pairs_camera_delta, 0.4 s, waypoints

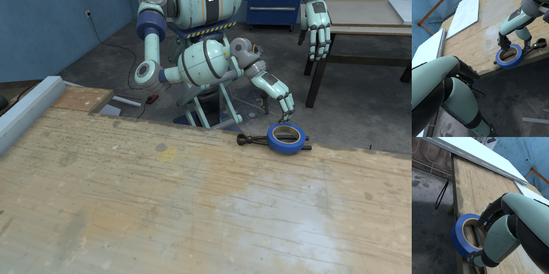R 214 -71 713, 16 77 62, 71 34 -62, 50, tips 15 15 125, 21 81 125, 4 78 125, -12 78 121. L 331 -288 764, 6 72 69, -7 -69 72, 96, tips 15 12 123, 21 -106 124, 4 -106 125, -12 -107 122. Camera 1324, -6 -72 -69

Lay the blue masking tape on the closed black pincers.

R: position x=-43 y=-67 z=-12 rotation rx=+0.1 ry=-0.1 rz=+0.0 grip=+11 thumb thumb_x=+0 thumb_y=-6 thumb_z=+0 index index_x=+0 index_y=+4 index_z=+0 middle middle_x=+0 middle_y=+6 middle_z=+0 ring ring_x=+0 ring_y=+6 ring_z=+0 | L: position x=+0 y=+0 z=+0 thumb thumb_x=+1 thumb_y=+0 thumb_z=+0 index index_x=+0 index_y=+1 index_z=+0 middle middle_x=+0 middle_y=+0 middle_z=+0 ring ring_x=+0 ring_y=+1 ring_z=+0
